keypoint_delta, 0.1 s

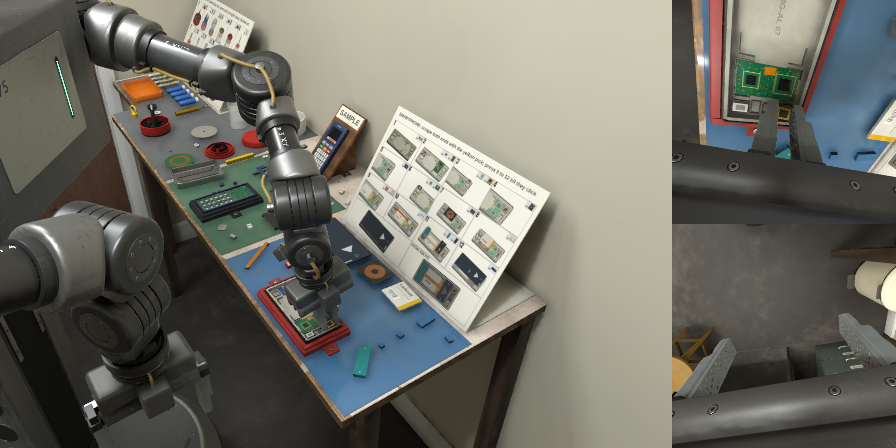R -217 619 414, 0 100 0, 81 0 59, 110. L -12 765 734, 16 98 10, 82 -19 54, 14. Base. Camera 797, 0 60 80, 100 0 0

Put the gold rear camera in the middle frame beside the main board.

R500500500 L501497499502500502495501497
